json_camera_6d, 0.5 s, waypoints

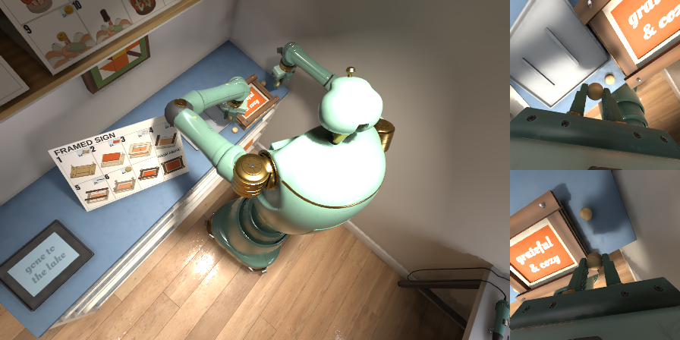R 112 -433 1439, -24 36 90, 80 -45 39, 27. L -114 -238 1298, -24 35 90, 97 17 19, 27. Base. Camera 1986, 24 -35 -90
{"right": {"position": [0.112, -0.433, 1.439], "rotation": [-0.543, -0.821, 0.178, 0.804, -0.446, 0.393], "gripper": 0.027}, "left": {"position": [-0.114, -0.238, 1.298], "rotation": [0.090, -0.919, 0.384, 0.966, 0.175, 0.191], "gripper": 0.027}, "base": [0.000, 0.000, 0.000]}

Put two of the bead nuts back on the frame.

{"right": {"position": [0.113, -0.419, 1.433], "rotation": [-0.967, 0.012, -0.256, -0.102, -0.934, 0.343], "gripper": 0.000}, "left": {"position": [-0.121, -0.271, 1.310], "rotation": [-0.382, -0.892, 0.242, 0.892, -0.287, 0.349], "gripper": 0.000}, "base": [0.000, 0.000, 0.000]}
